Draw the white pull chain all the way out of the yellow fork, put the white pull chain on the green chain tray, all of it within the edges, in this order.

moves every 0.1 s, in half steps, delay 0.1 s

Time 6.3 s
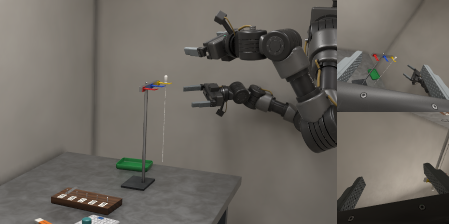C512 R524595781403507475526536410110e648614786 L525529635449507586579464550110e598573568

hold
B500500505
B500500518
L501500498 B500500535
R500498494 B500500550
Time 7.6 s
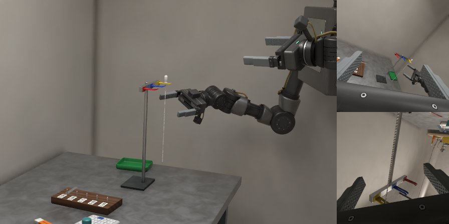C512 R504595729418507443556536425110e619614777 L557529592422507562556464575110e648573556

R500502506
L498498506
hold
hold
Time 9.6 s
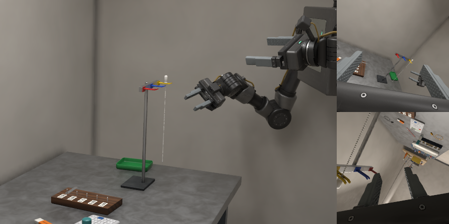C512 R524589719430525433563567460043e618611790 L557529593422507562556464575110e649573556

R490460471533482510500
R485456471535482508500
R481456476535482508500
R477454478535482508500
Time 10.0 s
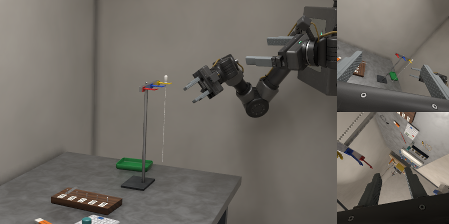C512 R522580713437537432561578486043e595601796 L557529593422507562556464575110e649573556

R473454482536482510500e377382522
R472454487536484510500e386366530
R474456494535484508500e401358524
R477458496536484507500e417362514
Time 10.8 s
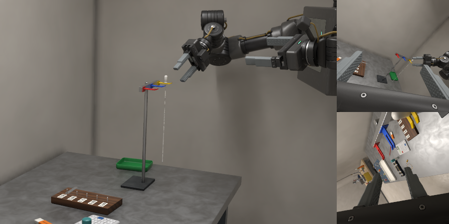C512 R511562709445562444547579541043e555550802 L557529593422507562556464575110e649573556

R488468514536484507500e478384495
R493472518535484508500e490390494
R495476522536484510500e497392495 Le502500501
R499478526538484508500e501398493
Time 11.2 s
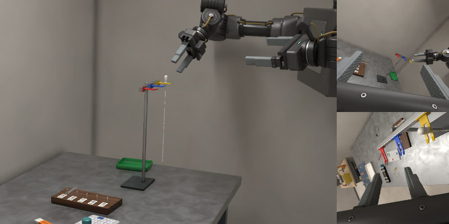C512 R509557713446572455536567564043e551525801 L557529593422507562556464575110e649574556

R502478525536484507500e505400488
R507490529536486507500e509412489
R508490531535486508500e513414488
R510494532536484507500e517414483
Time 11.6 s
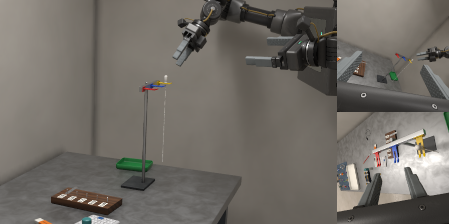C512 R509553718446578469524549584043e552505799 L557529593422507562556464575110e649573556

R510496529536484507500e518416479
R511498527536484507500e519422471
R509502526536486507500e518426463
R506506524536486507500e519432456
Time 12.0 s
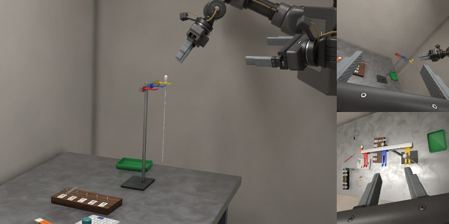C512 R511552725445582484511527596043e555487795 L557529593422507562556464575110e649573556

R503506518533486504500e516442453
R501506511529488503500e513454453
R499504507521492502500e509466461
R499504504513494503500
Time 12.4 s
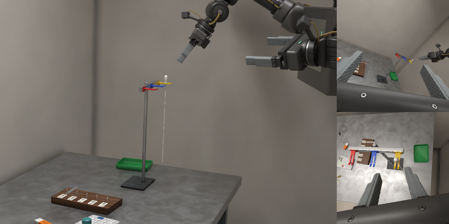C512 R512554728442582497502504600043e559475786 L557529593422507562556464575110e649573556

R499502504e504488485
R500500503503500500500e504492493
Re501498496
R500500500500500500500
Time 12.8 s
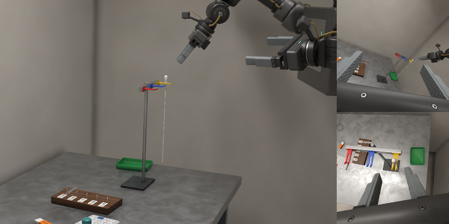C512 R512554728442581500500500600043e560472782 L557529593422507562556464575110e649573556

hold
R500502500
R494510500
R486520501
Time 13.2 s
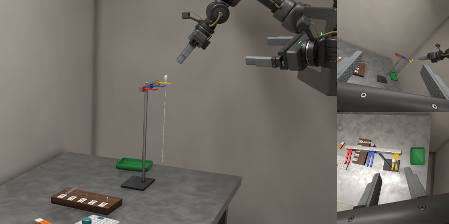C512 R512554728442581500500500600043e560472782 L557529593422507562556464575110e649573556

R476532503
R468542504
R463548503
R465548502
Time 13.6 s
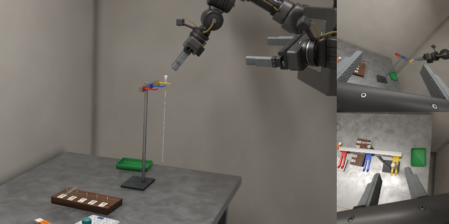C512 R506562729442581500500500600043e556478782 L557529593422507562556464575110e649573556

R472540502
R477530502499500502500
R486520501
R492514501
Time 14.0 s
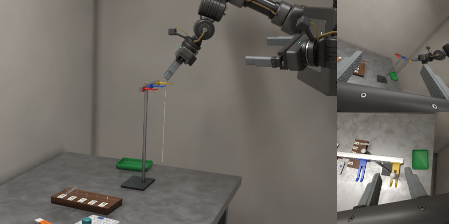C512 R500570729442581500500500600043e553485782 L557529593422507562556464575110e649573556

hold
hold
R500500500500500500460
R500500500500500500460
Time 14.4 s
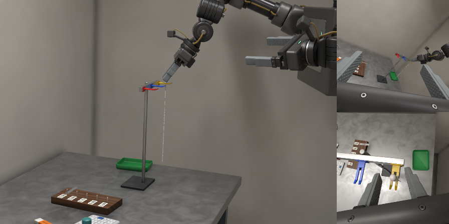C512 R499571729442581500500500600043e552487782 L557529593422507562556464575110e649573556

R500500500500500500460
R500500500500500500465
hold
hold
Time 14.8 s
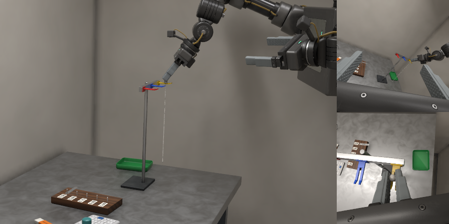C512 R499571729442581500500500600010e552487782 L557529593422507562556464575110e649573556

R500498500
R500492500e504488498
R500486500
R502480501
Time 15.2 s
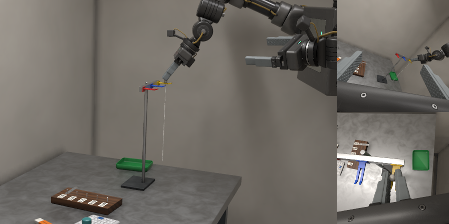C512 R499570729442581500500500600010e552486782 L557529593422507562556464575110e649573556

R502480501
hold
R500496500
hold
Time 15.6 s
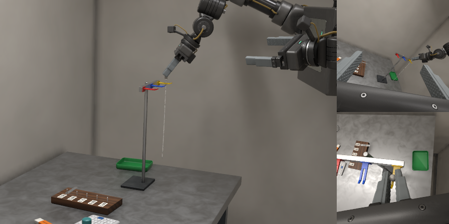C512 R500567729442581500500500600010e553484782 L557529593422507562556464575110e649573556

hold
hold
R503498500
R507498498
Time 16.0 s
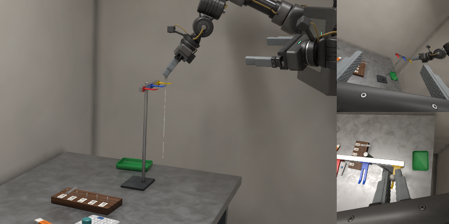C512 R499567729442581500500500600010e553483782 L557529593422507562556464575110e649573556

R514496496
R519494495
R525492495
R531492497
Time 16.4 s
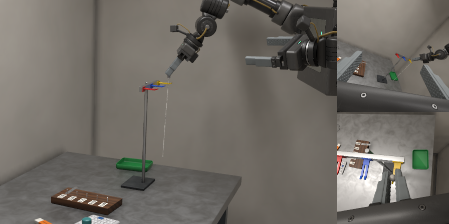C512 R502566728441581500500500600010e554482781 L557529593422507562556464575110e649573556

R540490505
R544488516
R542486525500500500500
R534488534
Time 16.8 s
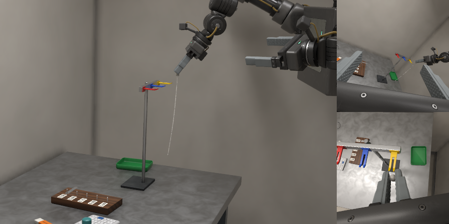C512 R511564730441581500500500600010e556479782 L557529593422507562556464575110e649573556

R521488541
R503490547500500500500e518490544
R485492555
R468492559
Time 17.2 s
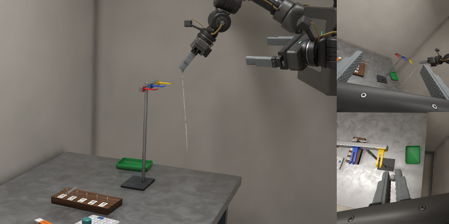C512 R514561739441581500500500600010e559477790 L557529593422507562556464575110e649573556

R450494562500500503500
R434498562
R418498557
R408498550
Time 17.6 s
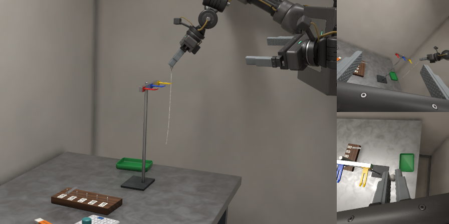C512 R502560752440580500500500600010e562481803 L557529593422507562556464575110e649573556

R409498543e497522513
R415500538e495516503
R428498533500500503500
R440498528
